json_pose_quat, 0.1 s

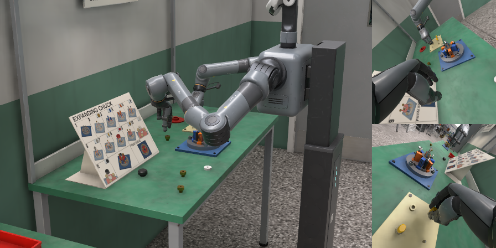R 577 -244 65, -1 0 -100, -1 100 0, 5, tips 16 37 123, 25 59 124, 6 58 124, -13 42 57. L 490 222 170, -1 0 -100, -34 94 0, 26, tips 16 -25 124, 25 -68 125, 6 -68 125, -13 -40 67. Base. Camera -499 1934 813, 44 -84 -31, -89 -46 0
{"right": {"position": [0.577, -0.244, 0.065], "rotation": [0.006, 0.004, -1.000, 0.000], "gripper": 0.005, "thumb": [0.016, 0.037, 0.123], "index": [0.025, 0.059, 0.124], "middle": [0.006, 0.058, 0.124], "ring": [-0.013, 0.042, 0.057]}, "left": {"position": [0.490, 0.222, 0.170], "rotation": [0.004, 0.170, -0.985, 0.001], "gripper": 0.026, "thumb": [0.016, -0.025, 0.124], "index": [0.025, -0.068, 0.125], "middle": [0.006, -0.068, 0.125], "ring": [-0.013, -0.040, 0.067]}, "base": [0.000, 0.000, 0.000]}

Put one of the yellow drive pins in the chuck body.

{"right": {"position": [0.570, -0.244, 0.069], "rotation": [0.001, 0.003, -1.000, 0.000], "gripper": 0.000, "thumb": [0.019, 0.052, 0.118], "index": [0.024, 0.051, 0.122], "middle": [0.006, 0.052, 0.121], "ring": [-0.013, 0.041, 0.057]}, "left": {"position": [0.482, 0.222, 0.174], "rotation": [-0.001, 0.170, -0.985, 0.002], "thumb": [0.016, -0.026, 0.124], "middle": [0.006, -0.069, 0.124], "ring": [-0.013, -0.040, 0.066]}, "base": [-0.001, 0.000, 0.000]}
